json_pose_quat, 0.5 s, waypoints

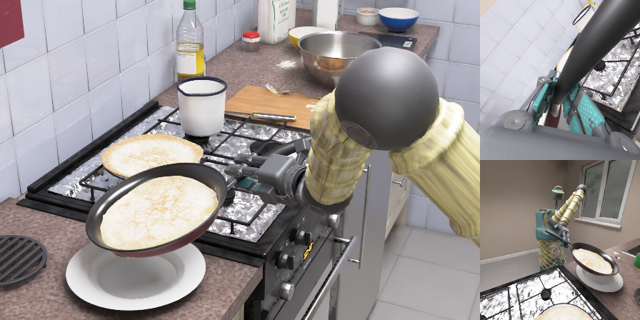R 368 -902 194, 32 -92 -24, -49 5 -87, 22. Camera 870 371 904, -32 -83 -45, -93 36 1
{"arm": {"position": [0.368, -0.902, 0.194], "rotation": [0.040, 0.307, -0.725, 0.615], "gripper": 0.022}}

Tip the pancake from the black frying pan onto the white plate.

{"arm": {"position": [0.428, -0.883, 0.200], "rotation": [0.090, 0.352, -0.728, 0.581], "gripper": 0.000}}
